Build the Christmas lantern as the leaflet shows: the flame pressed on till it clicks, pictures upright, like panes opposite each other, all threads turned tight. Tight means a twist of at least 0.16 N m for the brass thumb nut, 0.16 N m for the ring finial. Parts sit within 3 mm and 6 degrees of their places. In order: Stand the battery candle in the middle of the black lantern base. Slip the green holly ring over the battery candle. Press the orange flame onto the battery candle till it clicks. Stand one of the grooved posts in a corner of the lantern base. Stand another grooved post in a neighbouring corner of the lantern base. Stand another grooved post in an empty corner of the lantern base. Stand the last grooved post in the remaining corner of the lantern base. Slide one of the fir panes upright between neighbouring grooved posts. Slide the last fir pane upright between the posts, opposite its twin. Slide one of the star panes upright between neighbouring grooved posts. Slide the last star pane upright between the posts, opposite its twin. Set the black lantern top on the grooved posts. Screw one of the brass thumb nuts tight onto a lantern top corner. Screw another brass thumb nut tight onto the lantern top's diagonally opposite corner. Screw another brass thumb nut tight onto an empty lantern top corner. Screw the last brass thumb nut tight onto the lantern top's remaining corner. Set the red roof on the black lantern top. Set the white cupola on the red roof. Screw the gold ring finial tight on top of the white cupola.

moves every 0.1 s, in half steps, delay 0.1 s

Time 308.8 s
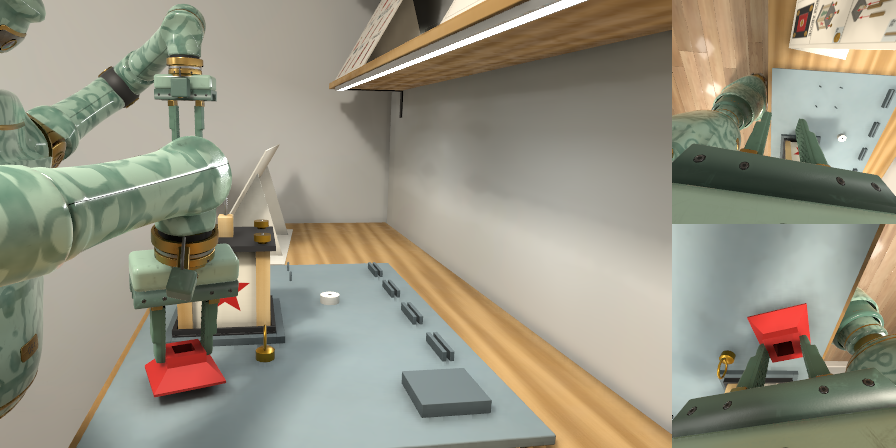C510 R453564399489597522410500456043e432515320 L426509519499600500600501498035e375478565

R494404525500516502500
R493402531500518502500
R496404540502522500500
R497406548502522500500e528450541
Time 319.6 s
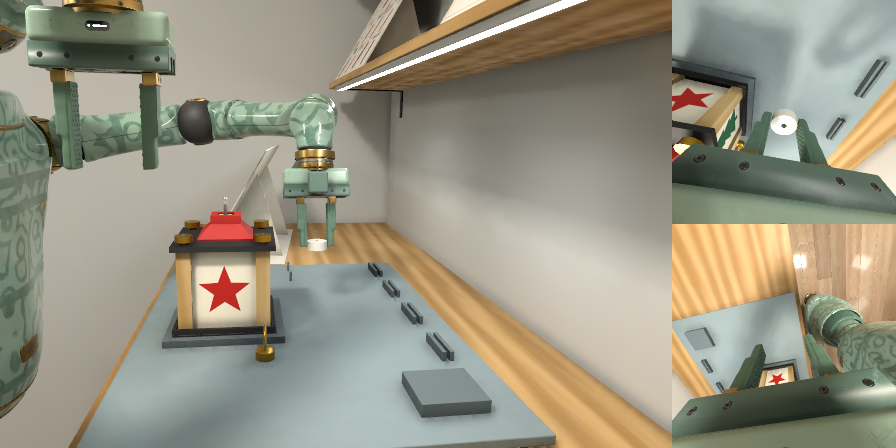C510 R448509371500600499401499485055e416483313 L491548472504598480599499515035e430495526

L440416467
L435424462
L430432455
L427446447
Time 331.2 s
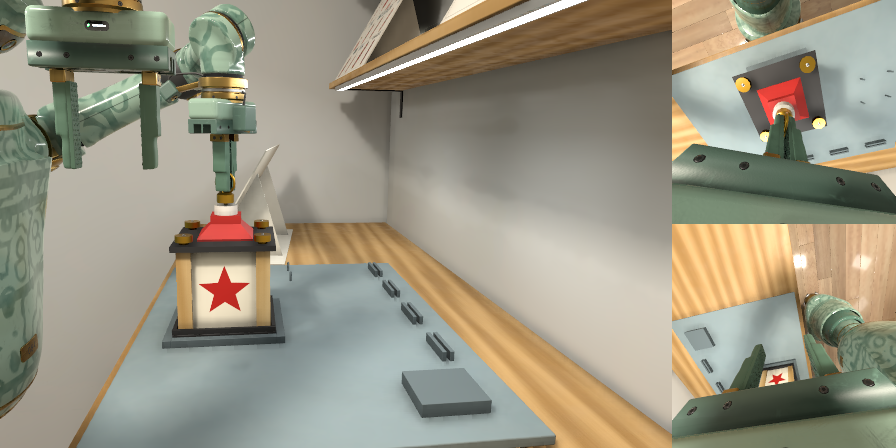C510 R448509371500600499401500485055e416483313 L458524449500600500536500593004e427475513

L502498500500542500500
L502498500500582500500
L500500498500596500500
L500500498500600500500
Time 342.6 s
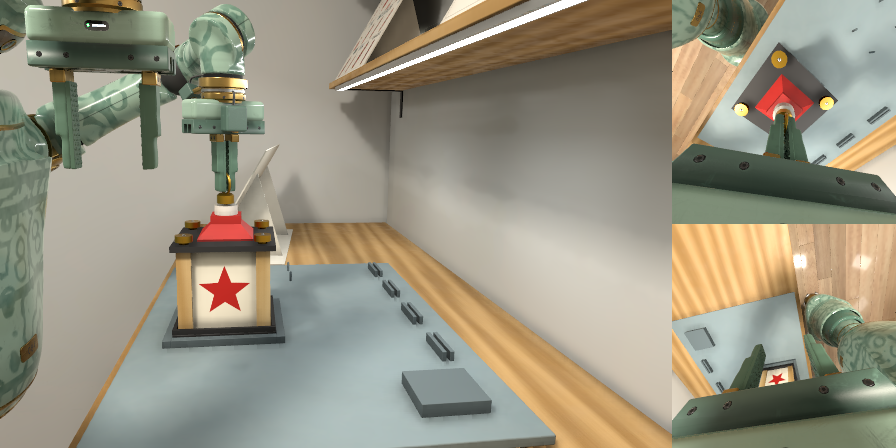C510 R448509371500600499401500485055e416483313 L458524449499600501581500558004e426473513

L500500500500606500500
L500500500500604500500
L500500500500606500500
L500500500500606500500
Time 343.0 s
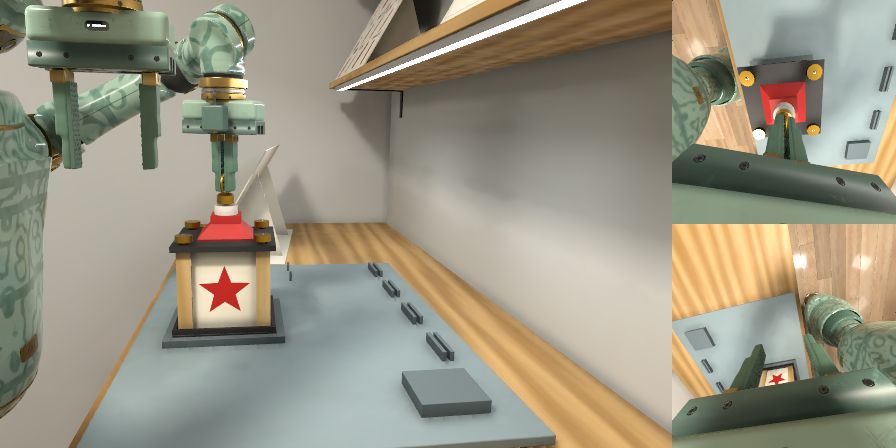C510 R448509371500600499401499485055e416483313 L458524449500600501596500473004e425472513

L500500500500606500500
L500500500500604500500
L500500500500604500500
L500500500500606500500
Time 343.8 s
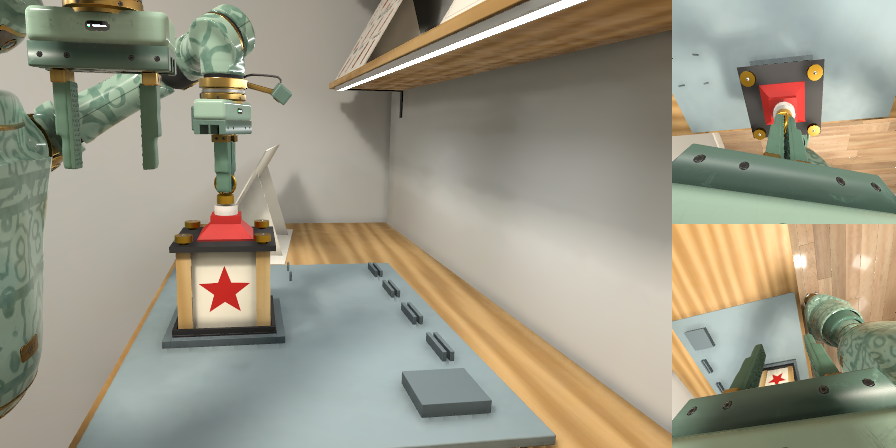C510 R448509371500600499401499485055e416483313 L458524449500600500477500403004e424470513

L500500500500504500500
hold
hold
L498500500500500500540
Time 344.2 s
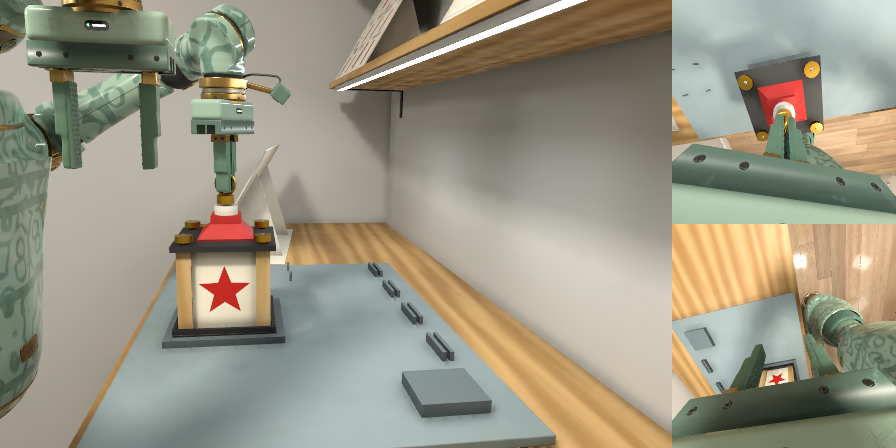C510 R448509371500600499401500485055e416483313 L458524449500600500473500404004e424470512

L498500500500500500540
L500500500500500500540
L500498500500500500517
hold
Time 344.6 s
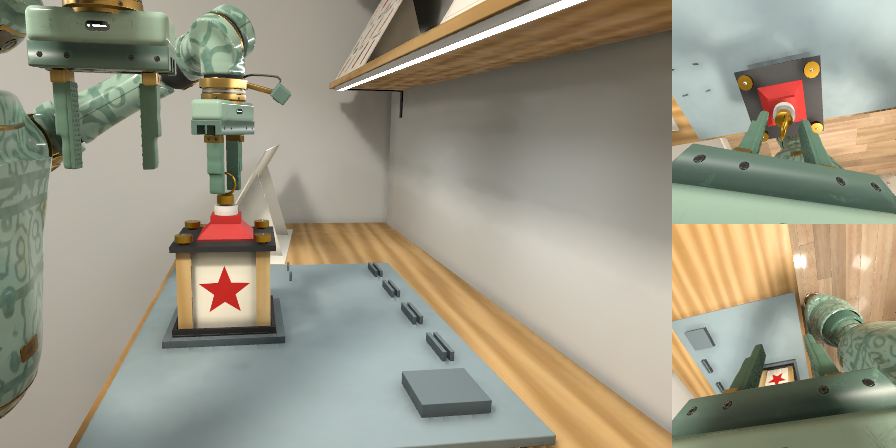C510 R448509371500600499401499485055e416483313 L459524449500600500473500404051e424470512

hold
L498500500500492500500
L498500502500456500500
L498500502500418500500
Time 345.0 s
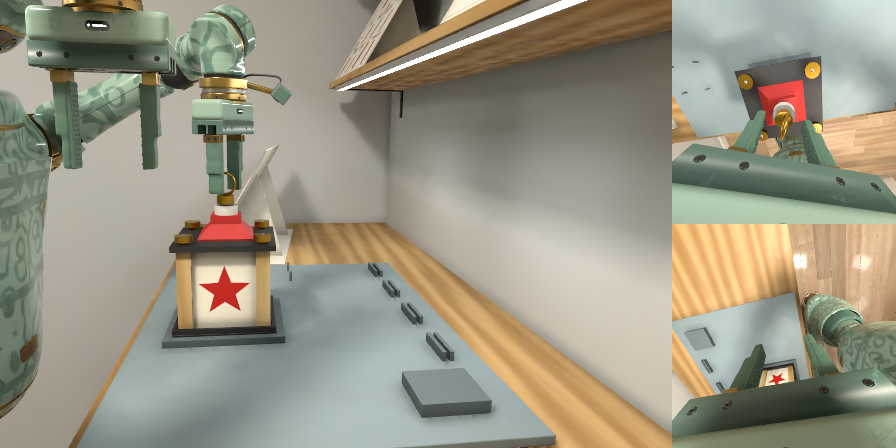C510 R448509371500600499401500485055e416483313 L458524449500600500480500402051e424470512

L500498500500400500500
L500498500500396500500
L500500500500394500500
L498500502500394500500e503508505
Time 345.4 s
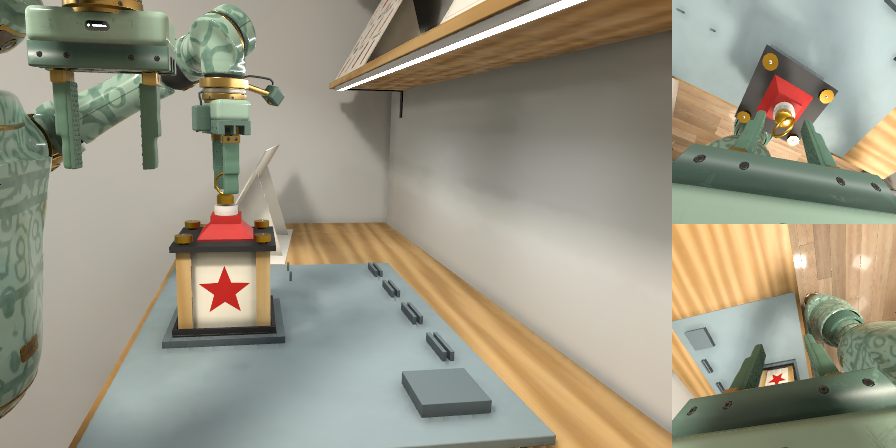C510 R448509371500600499401500485055e416483313 L459524449499600501551501414051e424471512

L498498502500396500500
L498498502500396500500
L498500500500396498500
L498500500500398498500
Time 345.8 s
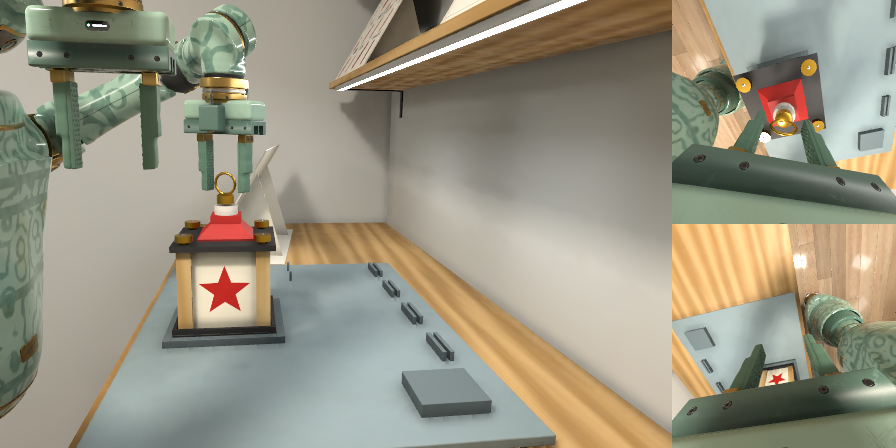C510 R448509371500600499401499485055e416483313 L458524449499600501597501477051e425472513

L498498500500396500500
L498498502500396500500
L498500500500396500500
L498500500500396500500e508516503
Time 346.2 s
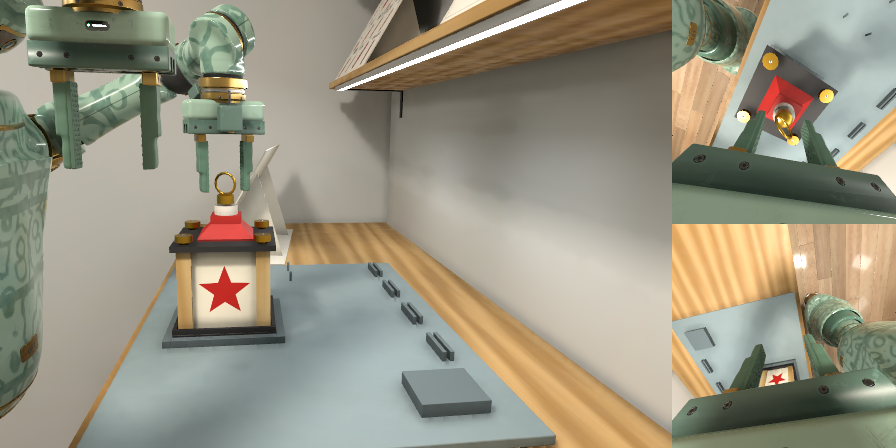C510 R448509371500600499401499485055e416483313 L458524449500600501590500543051e425473513

L500498500500396500500
L500500500500404500500
L498500500500440498500
L498498500500478498500
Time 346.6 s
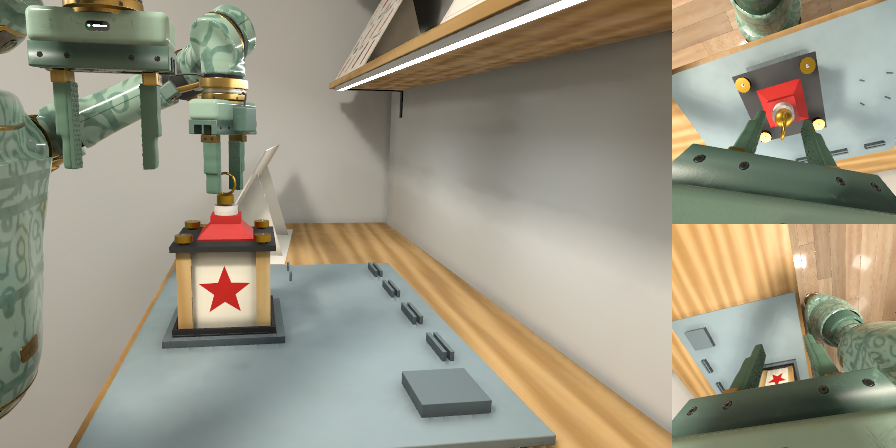C510 R448509371500600499401499485055e416483313 L458524449499600500535500594051e427475513

hold
hold
L498500502500502500460
L498500502500500500460
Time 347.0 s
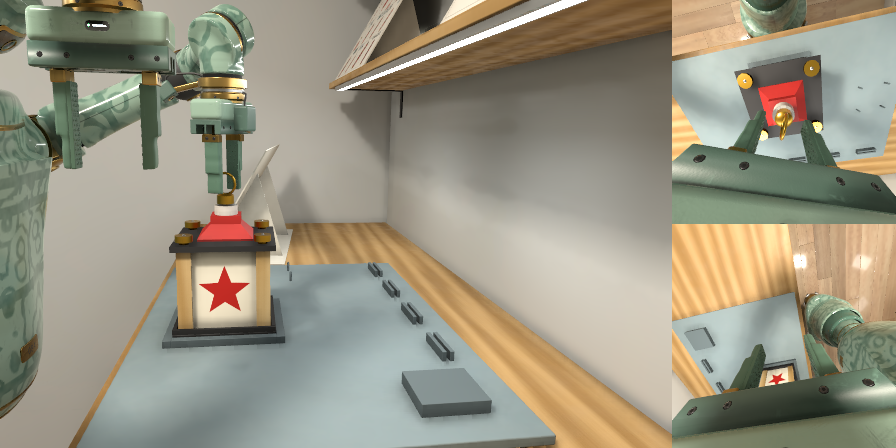C510 R448509371500600499401500485055e416483313 L458524449500600500526500597051e427475514

L500500500500500500461
hold
L500500500500508500500
L500500500500544500500
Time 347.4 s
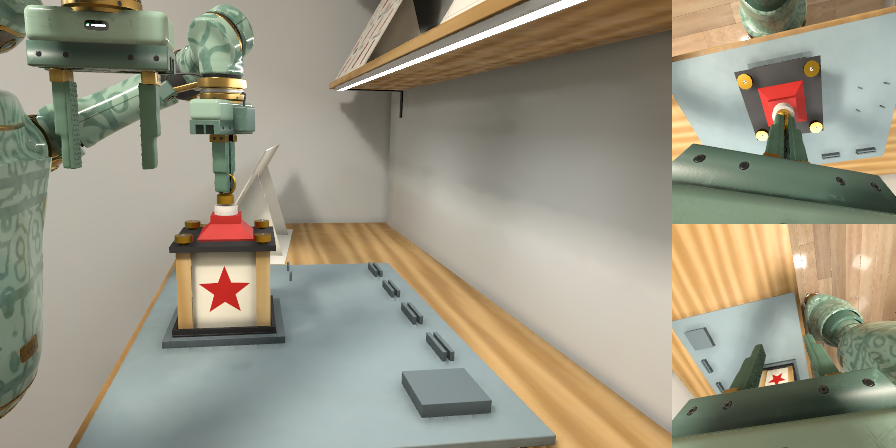C510 R448509371500600499401500485055e416483313 L458524449500600500526500597004e427475514

L500500500500584500500
L500500500500602500500
L500500500500604500500
L500500500500604500500
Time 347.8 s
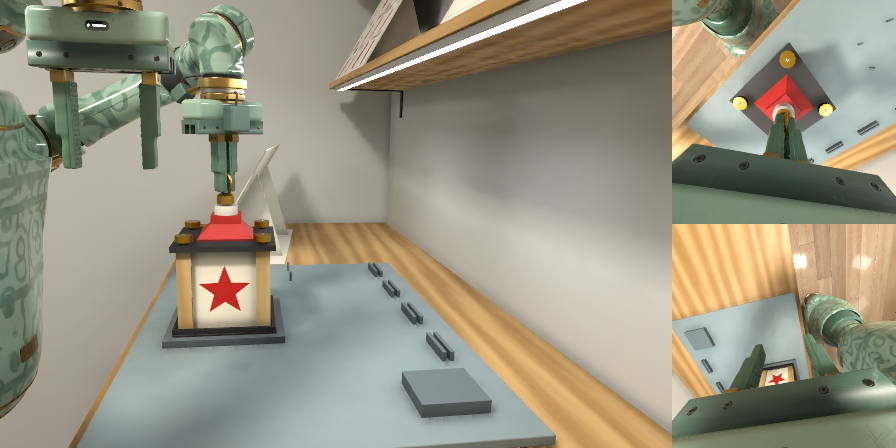C510 R448509371500600499401499485055e416483313 L458524449500600500577500563004e426474514

L500500500500606500500
L500500500500606500500
L500500500500606500500
L500500498500606500500
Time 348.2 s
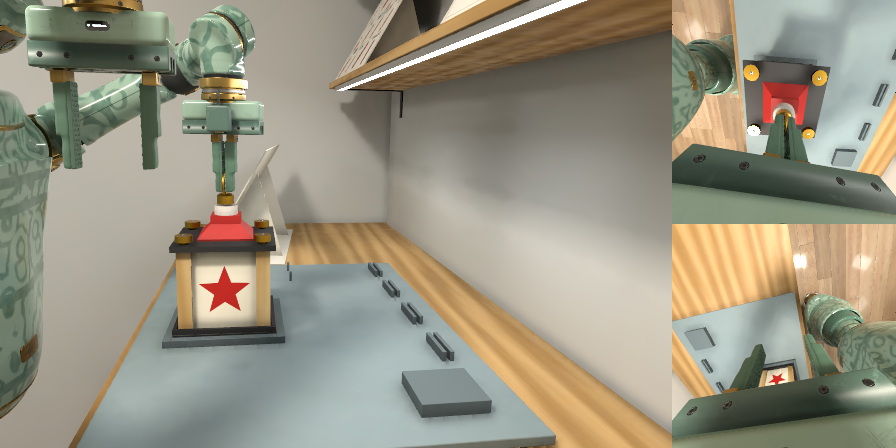C510 R448509371500600499401499485055e416483313 L458524449500600500599500489004e425473513

L500500498500606500500
L498500498500604500500
L498500500500606500500
L498500500500606500500
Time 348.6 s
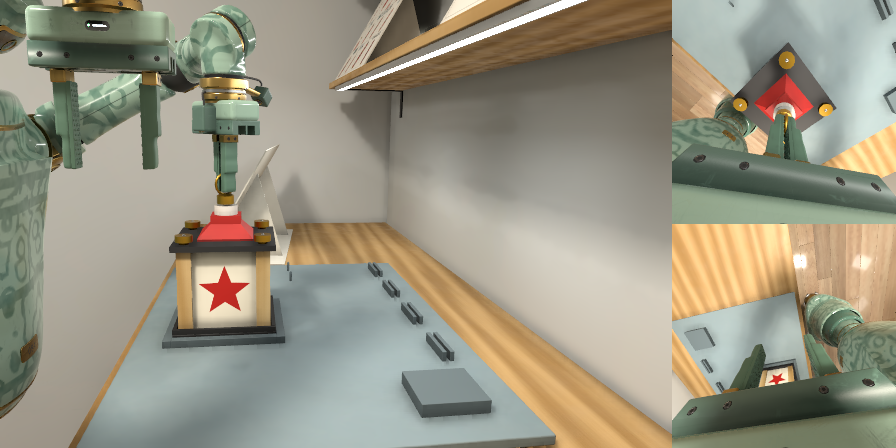C510 R448509371500600499401499485055e416483313 L459524449500600500562500422004e425472513

L498500500500606500500
L498500500500604500500
L498500500500598500500
L498500500500562500500
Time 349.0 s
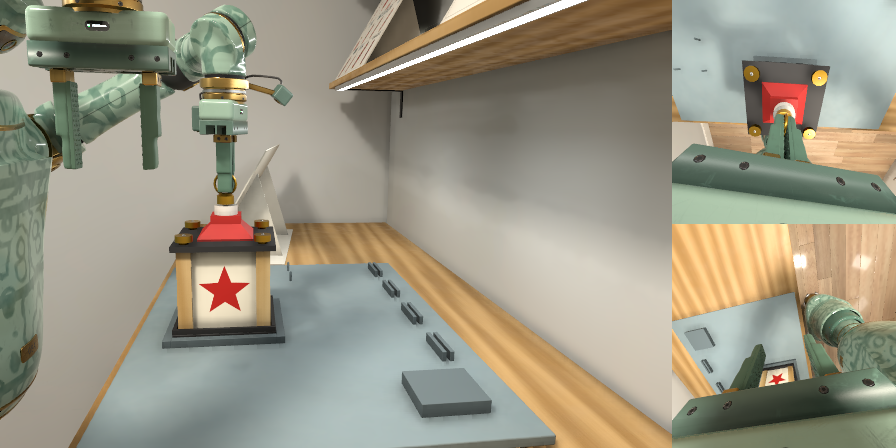C510 R448509371500600499401499485055e416483313 L459524449499600500488500401004e424471513

L498500500500522500500
hold
hold
L498500500500500500540
L498500500500500500540
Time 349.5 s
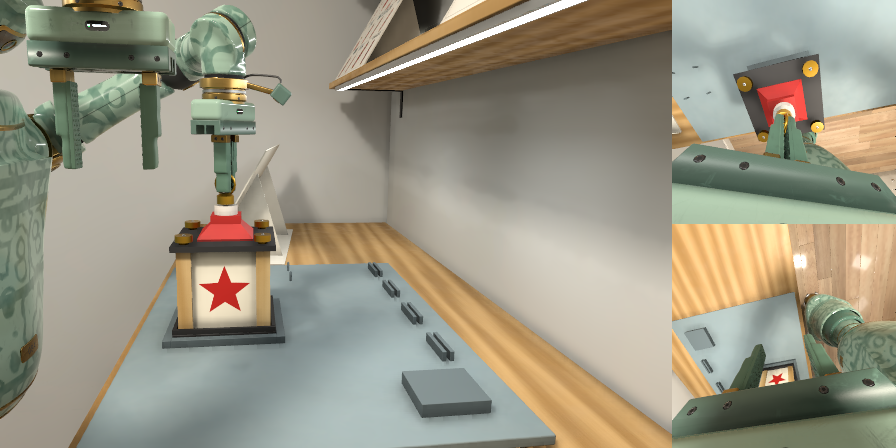C510 R448509371500600499401499485055e416483313 L459524449499600500470500405004e424470512

L498500500500500500540
L498500502500500500517
hold
L500498500
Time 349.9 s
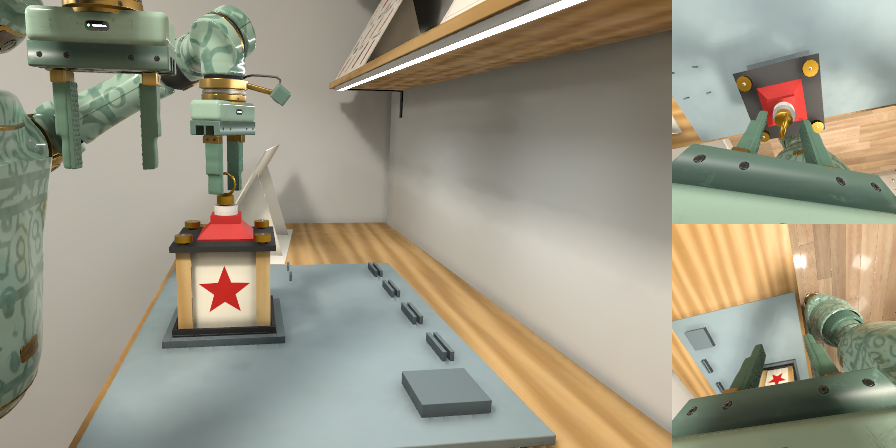C510 R448509371500600499401499485055e416483313 L458524449499600500470500405051e424471512

L500498500500492498500
L498498500500456498500
L498498500500418500500
L500500500500398500500
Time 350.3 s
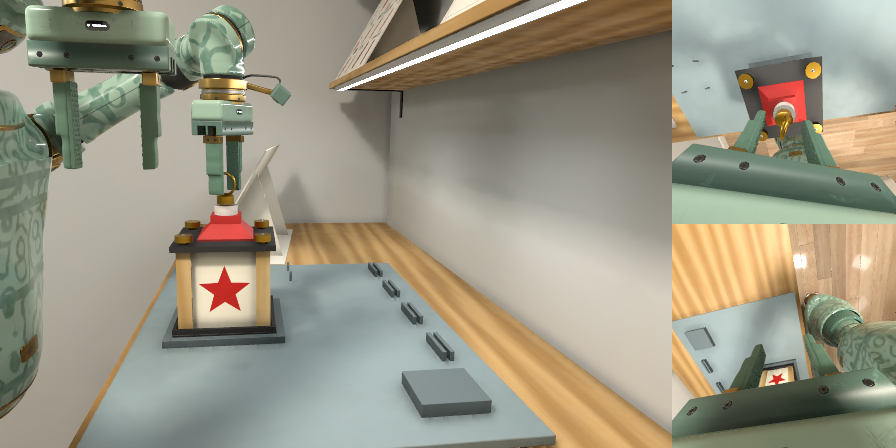C510 R448509371500600499401499485055e416483313 L458524449500600501476501403051e424470512

L500500500500396500500
L500500502498396500500
L498498502498396500500
L498498502500396500500
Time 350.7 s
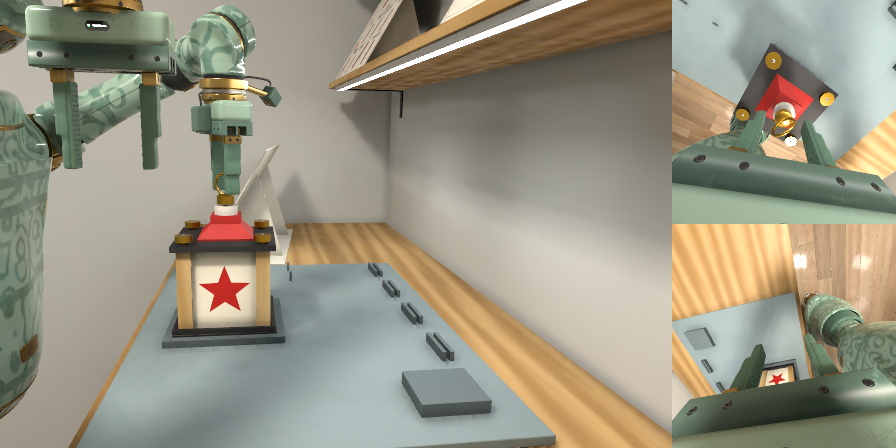C510 R448509371500600499401499485055e416483313 L459524449500600500557500418051e425471513

L498498500500396500500
L498500500500396500500
L498500502500396500500e505512505
L498500502500396500500
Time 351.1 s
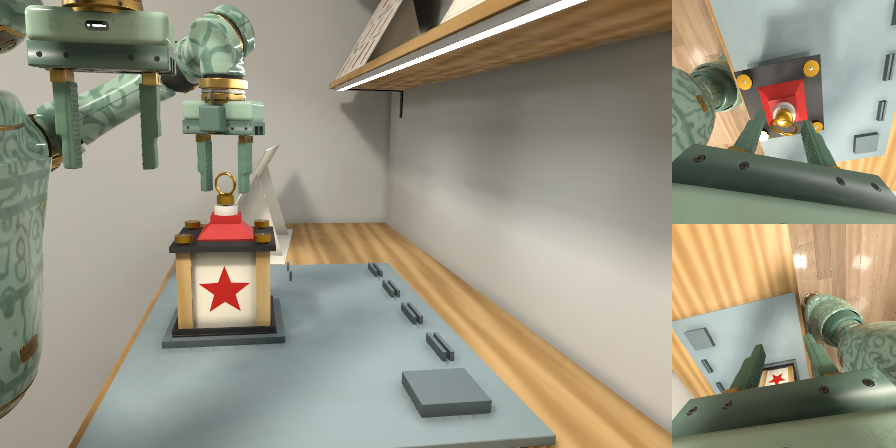C510 R448509371500600499401500485055e416483313 L458524449500600500598500482051e425472513

L500500500500396500500
L500498500500396500500
L498498500500396500500
L498500500500396500500
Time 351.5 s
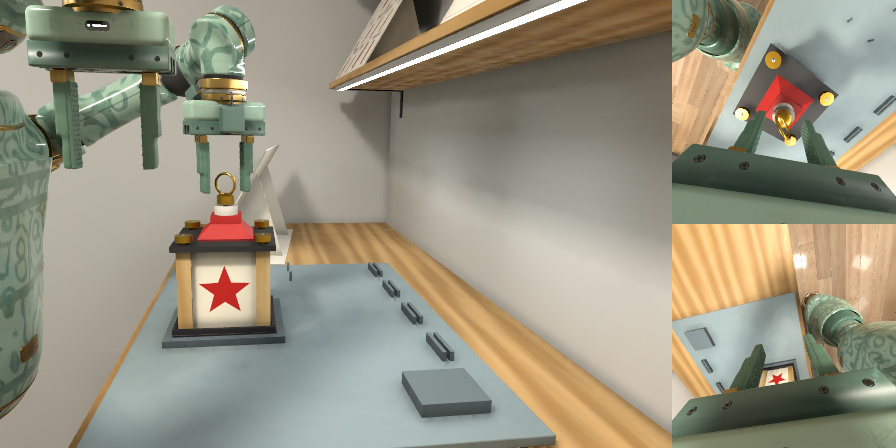C510 R448509371500600499401499485055e416483313 L458524449500600500582500557051e426474513

L498500500500404500500
L498500500500440500500
L498498500500478500500
hold
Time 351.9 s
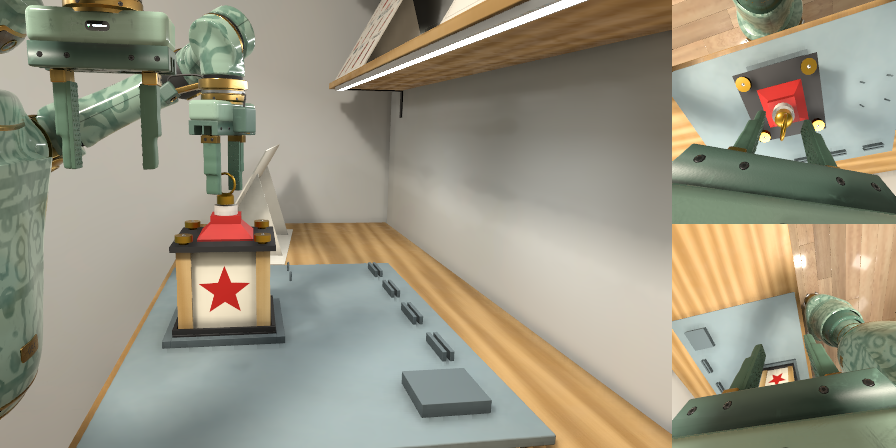C510 R448509371500600499401499485055e416483313 L458524449500600500533500594051e427475514

hold
L498500500500502500460
L498500500500502500460
L500498502500500500460
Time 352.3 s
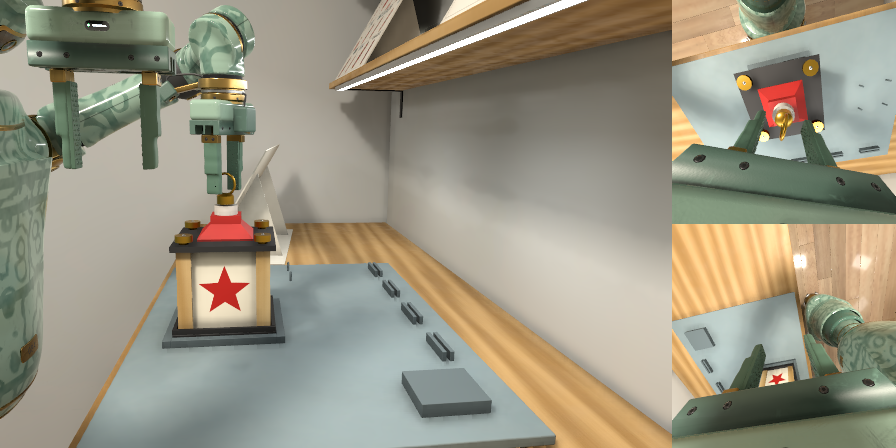C510 R448509371500600499401499485055e416483313 L458524449500600500529500596049e427475514

L500498502500500500483
hold
hold
L500500500500506500500
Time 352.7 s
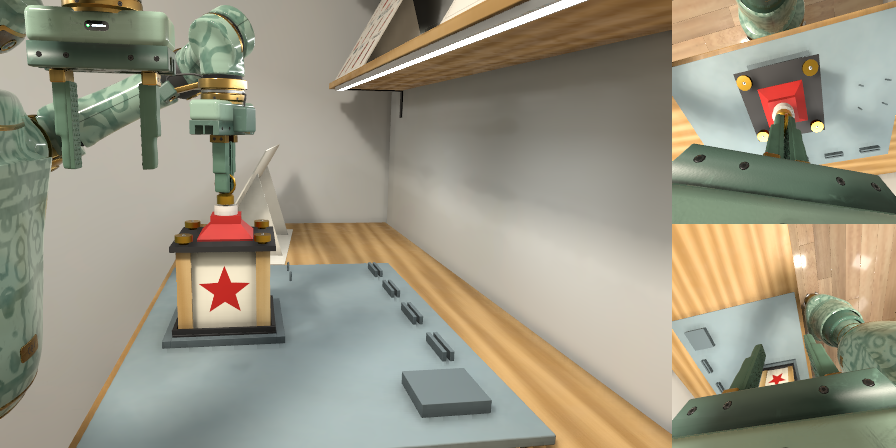C510 R448509371500600499401500485055e416483313 L458524449499600500530500595003e426475514

L500500500500544500500
L500500500500584500500
L500500500500600500500
L500500500500602500500
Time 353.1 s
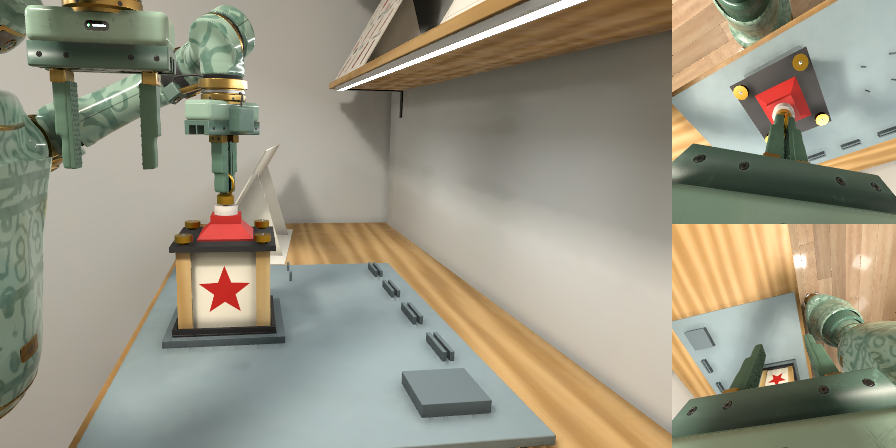C510 R448509371500600499401500485055e416483313 L458524449499600500559500581004e426474513

L500500500500604500500
L500500500500604500500
L500500500500604500500
L500500500500604500500
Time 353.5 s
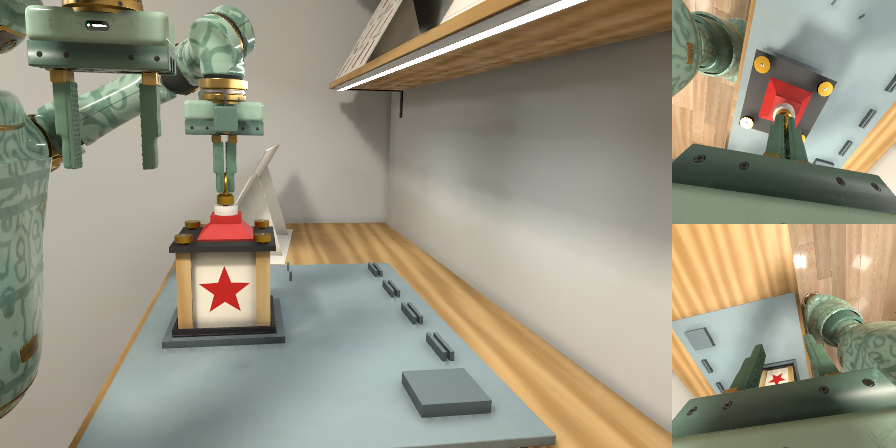C510 R448509371500600499401499485055e416483313 L458524449500600501596500526004e425473513

L498500500500604500500
L498500500500604500500
L498500500500604500500
L498500500500606500500
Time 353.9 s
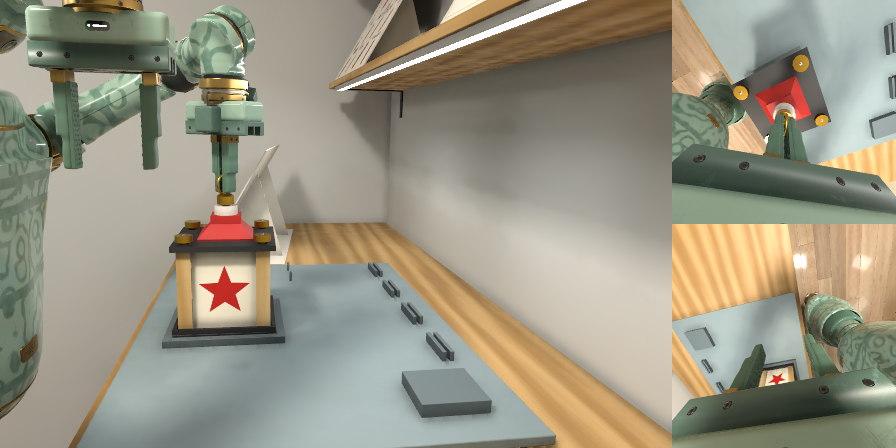C510 R448509371500600499401499485055e416483313 L458524449500600501587501451004e425471513

L498500500500604500500
L498500500500604500500
L498500500500604500500
L498500500500596500500
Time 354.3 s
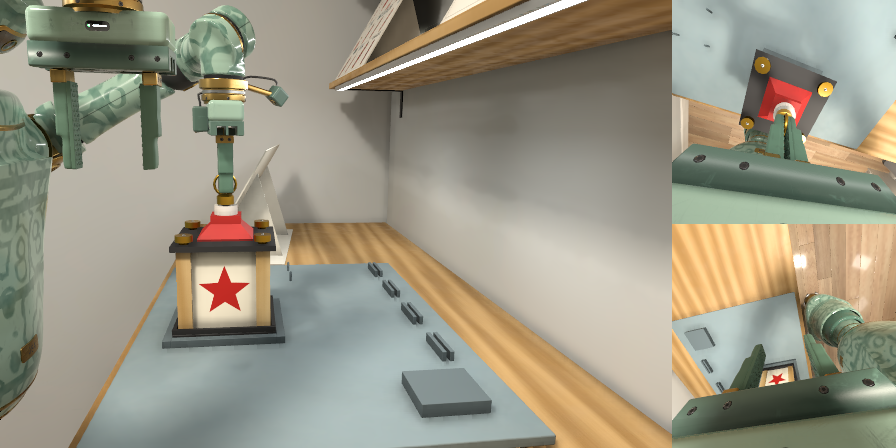C510 R448509371500600499401499485055e416483313 L458524449500600500516500401004e424471513

L498500500500560500500
L498500500500522500500
hold
hold
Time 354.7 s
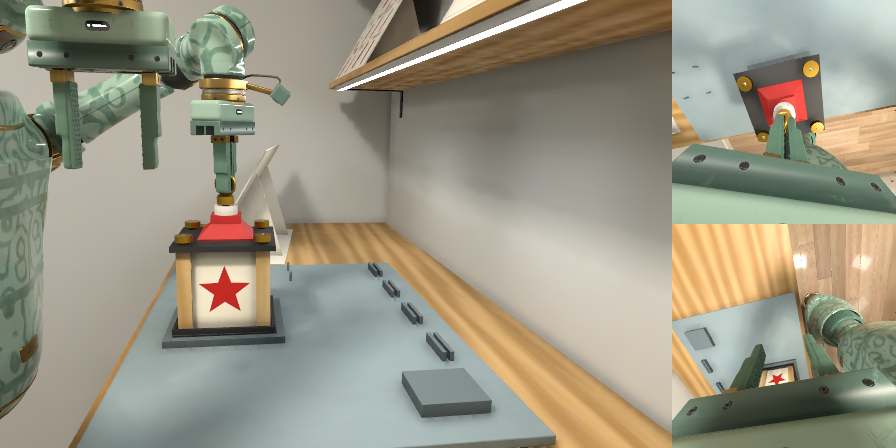C510 R448509371500600499401499485055e416483313 L458524449500600500470500404004e424470512

L498500500500500500540
L498500500500500500540
L498500500500500500538
hold
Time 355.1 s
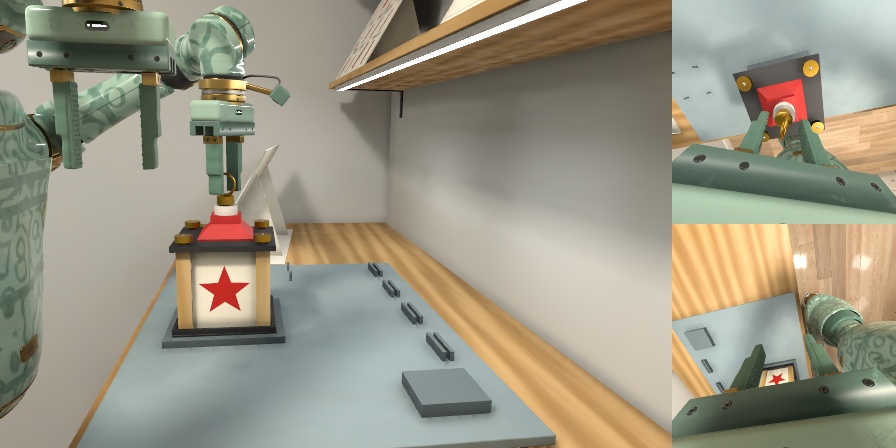C510 R448509371500600499401499485055e416483313 L458524449500600500470500405050e424470512

L500498500500492500500
L500498502500456500500
L498500502500418500500
L498500500500400500500
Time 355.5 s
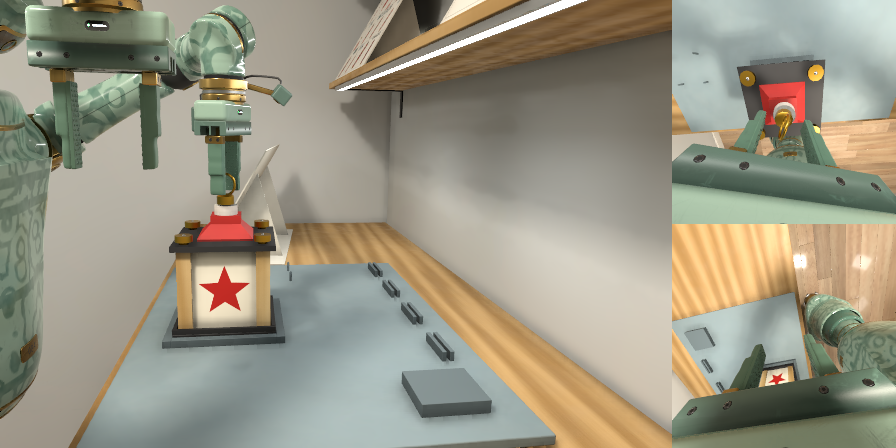C510 R448509371500600499401500485055e416483313 L458524449500600500492500400050e424470512

L500498500500398500500
L500498500500396500500
L498500502500396500500
L498500502500398500500e506510503
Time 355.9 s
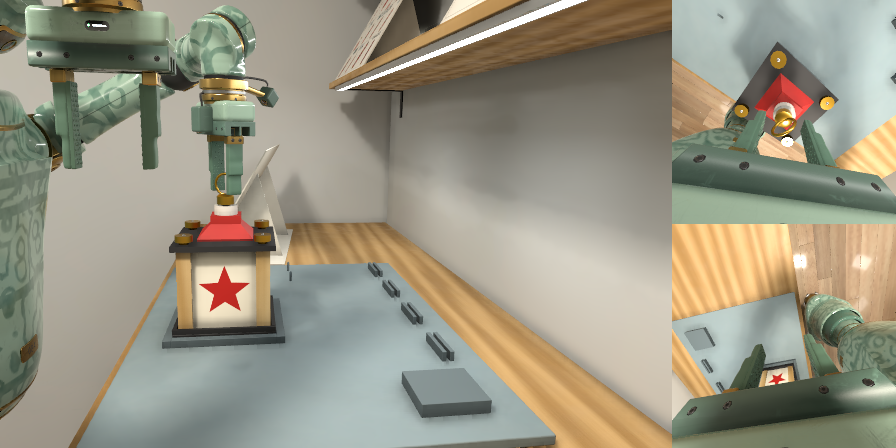C510 R448509371500600499401500485055e416483313 L458524449499600501557501418050e425471512

L498498502500398498500
L498498500500396498500
L498500500500396500500
L498500500498396500500
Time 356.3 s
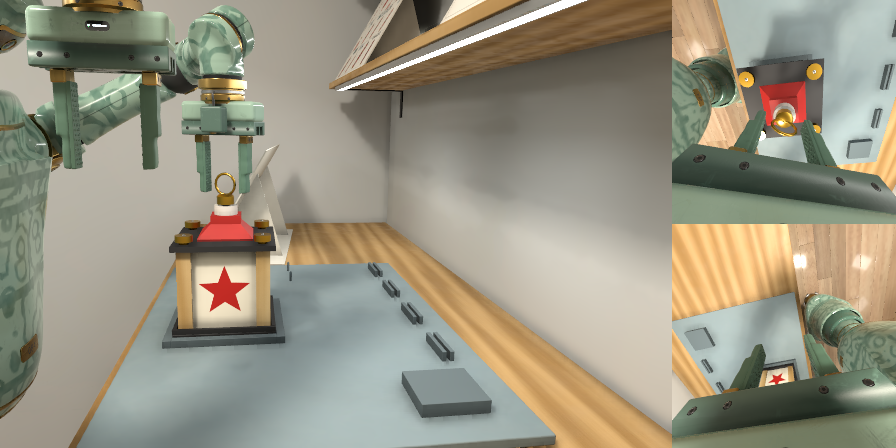C510 R448509371500600499401499485055e416483313 L458524449500600501600500491050e425472513

L500500500500398500500
L500498502500398500500
L498498500500396500500
L498500500500396500500
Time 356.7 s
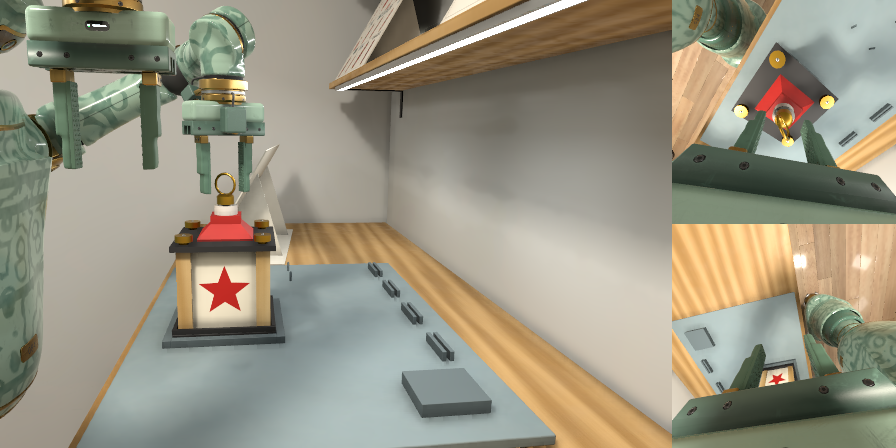C510 R448509371500600499401499485055e416483313 L458524449500600500577500563050e426473513

L498500500500398500500
L498500500500398500500
L498498500500398500500
L498498500500396500500e506512501
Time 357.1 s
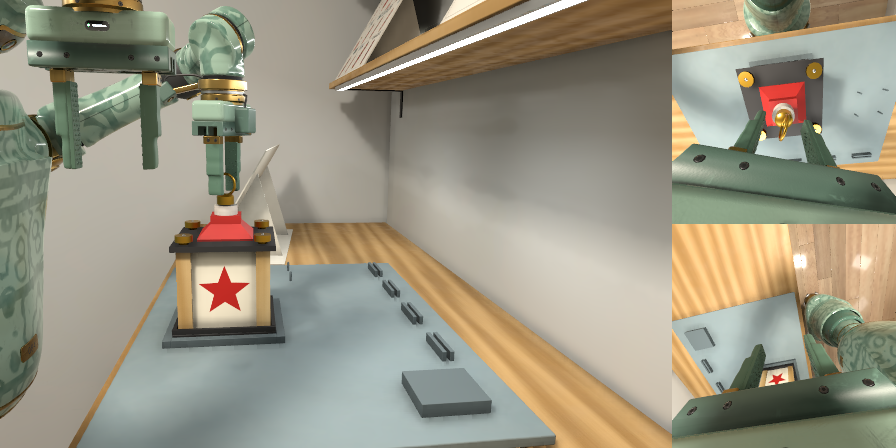C510 R448509371500600499401500485055e416483313 L458524449500600500511500599050e426475514

L498498500500396500500
L500500500500398500500
L498500500500396500500
L498500500500396500500
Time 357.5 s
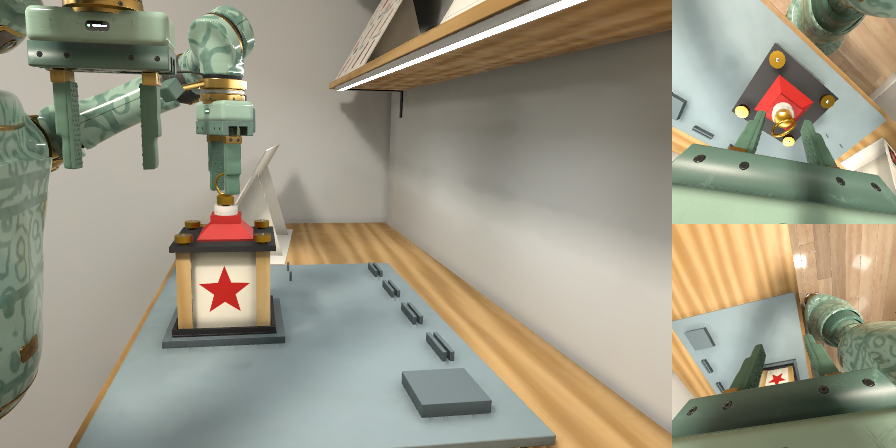C510 R448509371500600499401500485055e416483313 L458524449500600500438500578050e427477514

L500500500500398500500
L500500500500398500500
L498498500500396500500
L498498500500396500500
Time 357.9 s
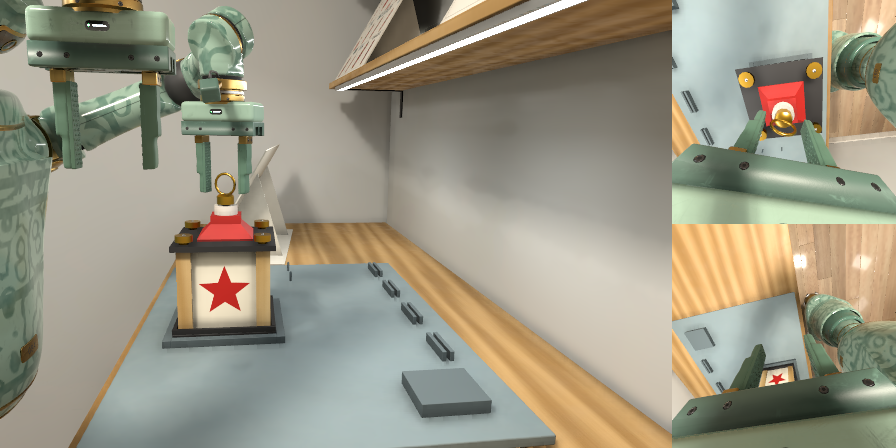C510 R448509371500600499401500485055e416483313 L458524449500600500401500512050e428479514

L500500500500396502500e509516495
L500500500500398502500
L500500500500404500500
L498500500500440500500
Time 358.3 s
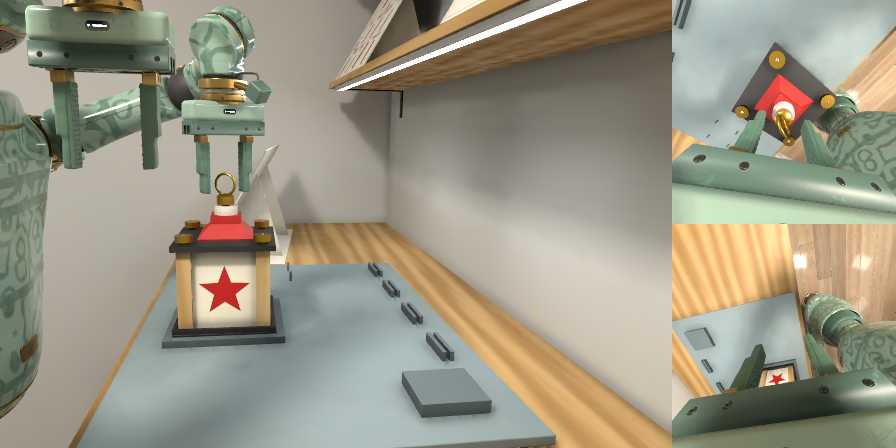C510 R448509371500600499401499485055e416483313 L458524449500600500416500446050e430482514

hold
L500498500500498500500
hold
L498498500500500500460
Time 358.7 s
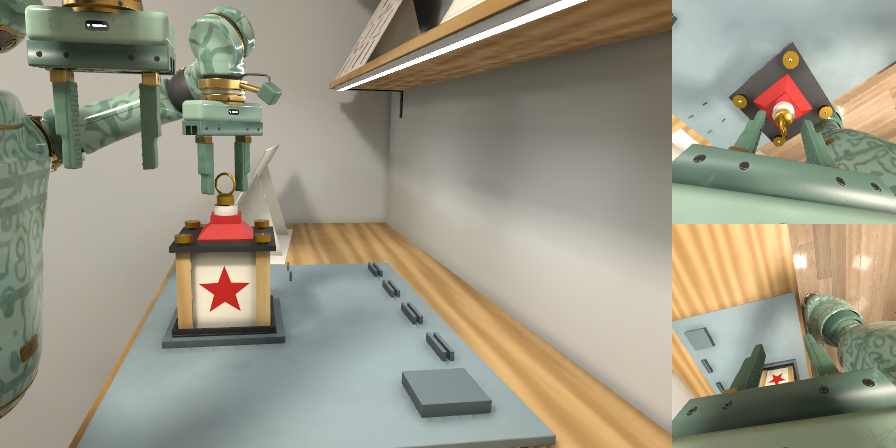C510 R448509371500600499401499485055e416483313 L458524449500600500433500426050e430483514

L498498500500500500460
L498500500500500500468
L498500500
hold
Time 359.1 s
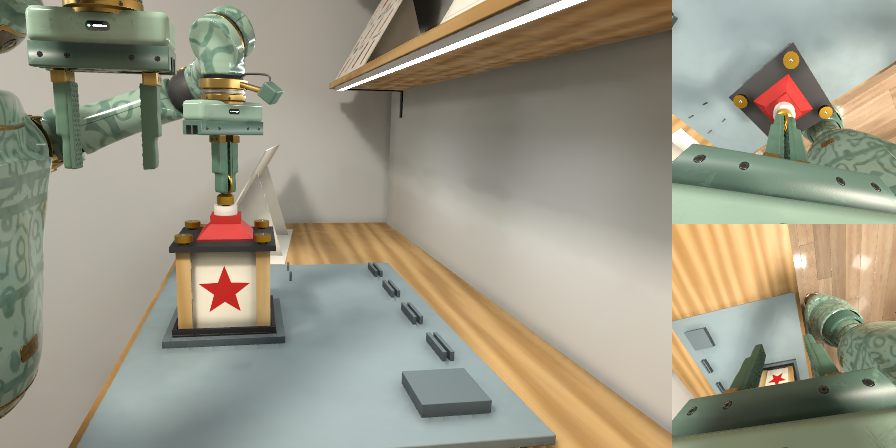C510 R448509371500600499401499485055e416483313 L458524449500600500433500426004e430483514

hold
L498500500500524500500
L498500500500566500500
L496500499500594500500
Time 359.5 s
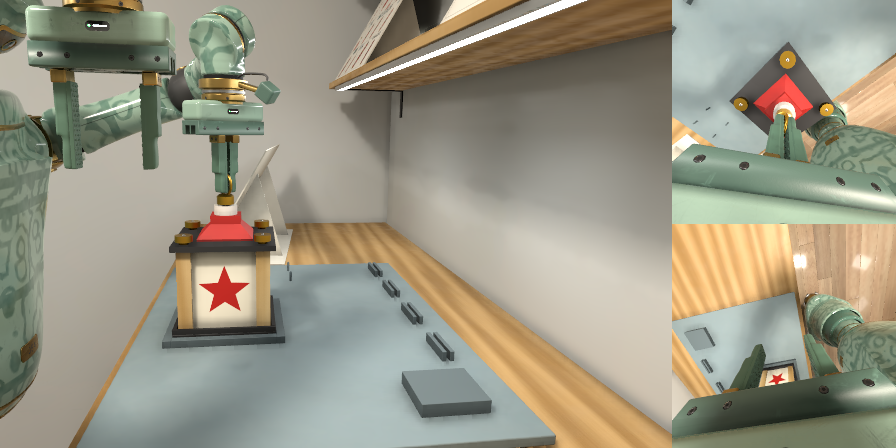C510 R448509371500600499401499485055e416483313 L458524449500600500423500436003e430483514

L496500499500602500500
L496500499500604500500
L496500501500604500500
L496500501500602500500
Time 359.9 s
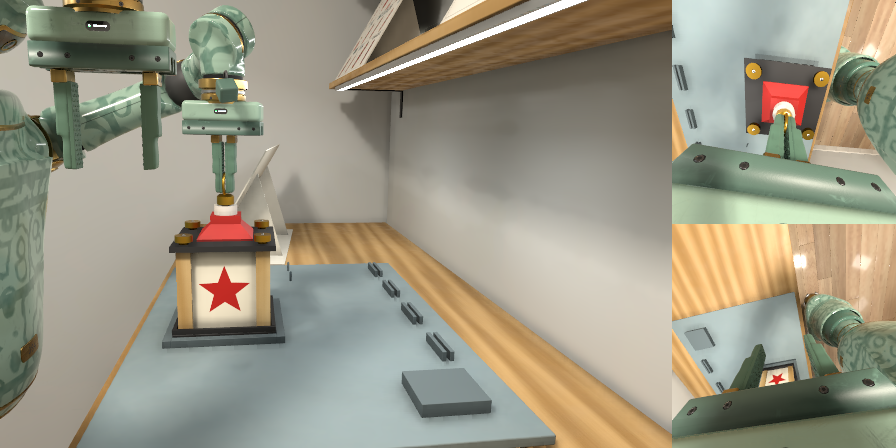C510 R448509371500600499401499485055e416483313 L458524449500600500400500507003e429480514

L496500501500602500500
L498500502500604500500
L498500502500604500500
L498500502500604500500
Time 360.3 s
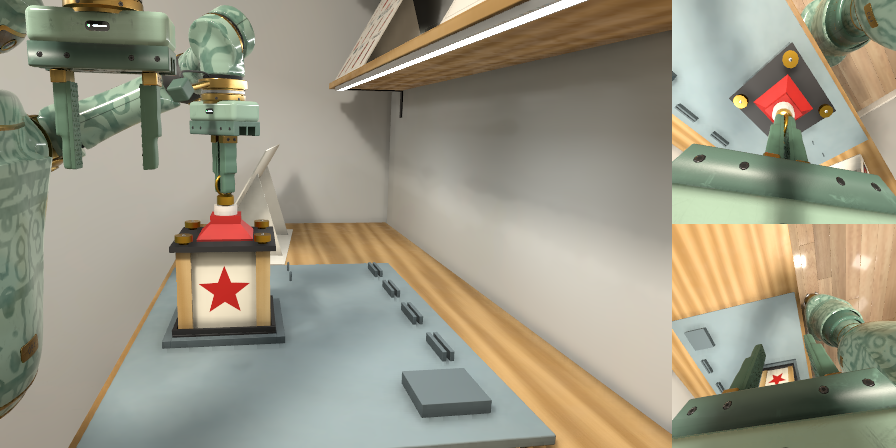C510 R448509371500600499401499485055e416483313 L458524449500600500434499575003e428477514

L498502502500602500500
L498502502500602500500
L498502502500604500500
L498502502500604500500
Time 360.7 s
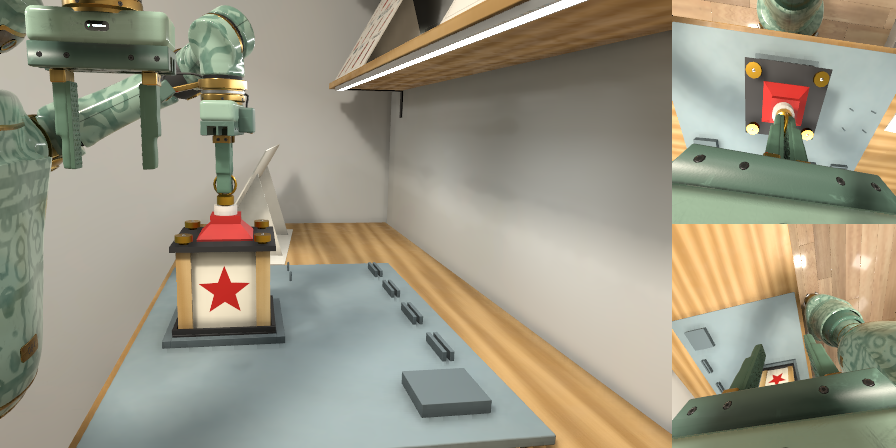C510 R448509371500600499401500485055e416483313 L458524449500600500505500600003e427475513

L498502502500604500500
L498502502500602500500
L498502502500602500500
L498502500500604500500
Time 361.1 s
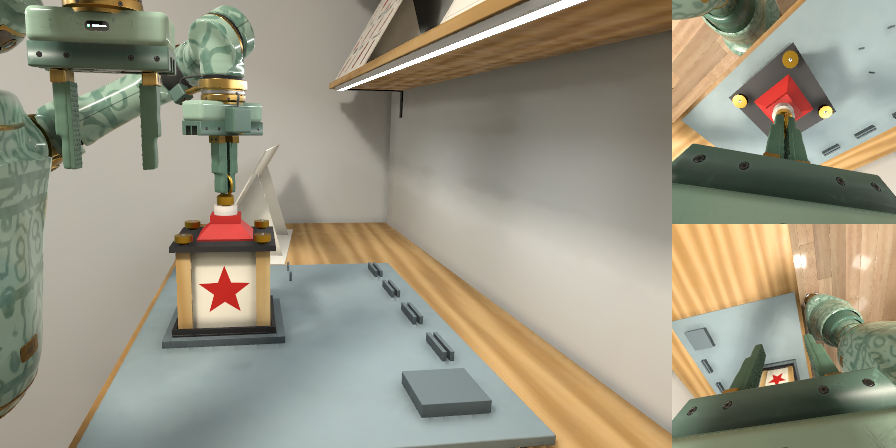C510 R448509371500600499401499485055e416483313 L458524449500600500574500567003e426473513

L498502500500604500500
L498502500500604500500
L498502500500604500500
L498502500500604500500
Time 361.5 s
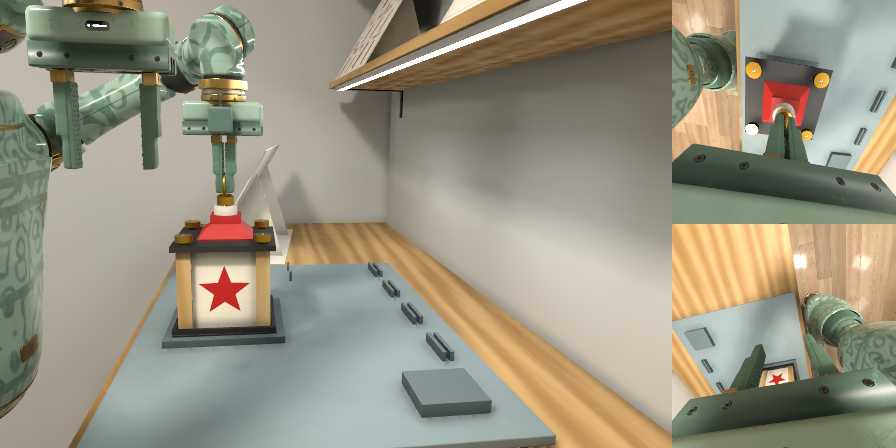C510 R448509371500600499401499485055e416483313 L458524449500600501600500496003e425472513

L498502500500604500500
L498502500500604500500
L498502500500604500500
L498502500500604500500
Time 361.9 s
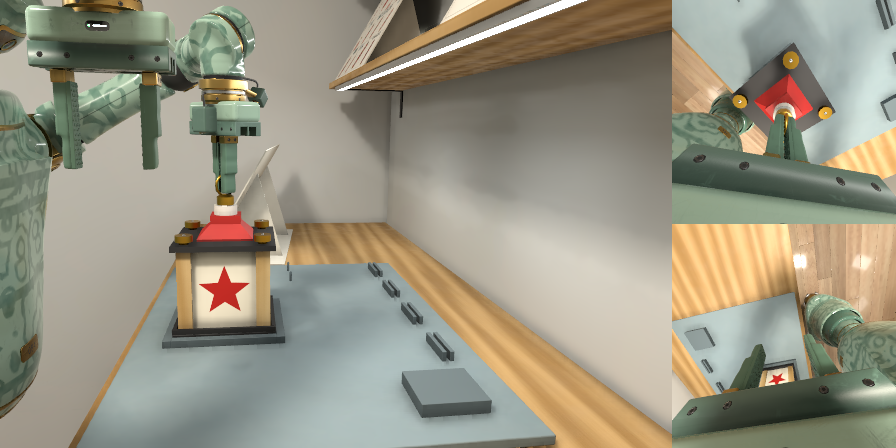C510 R448509371500600499401499485055e416483313 L458524449500600500568500427003e425471513

L498502500500602500500
L498502500500602500500
L498502500500604500500
L498502500500580500500
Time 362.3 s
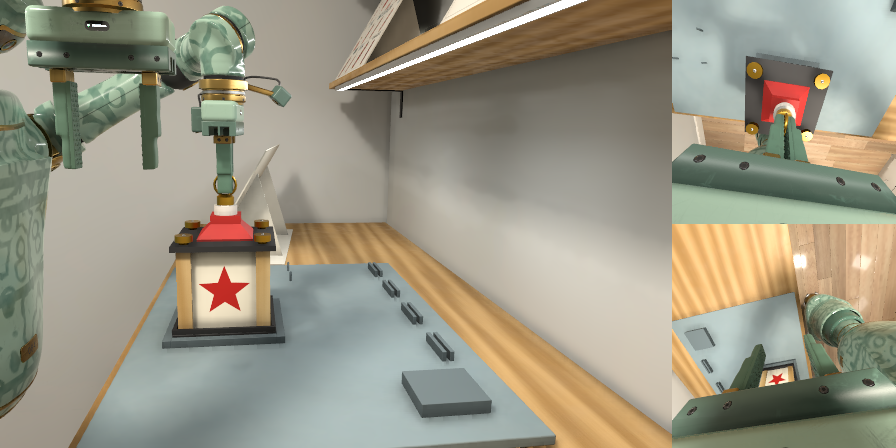C510 R448509371500600499401499485055e416483313 L458524449500600500497500400003e424470513

L498502500500538500500
hold
hold
L498500500500500500500
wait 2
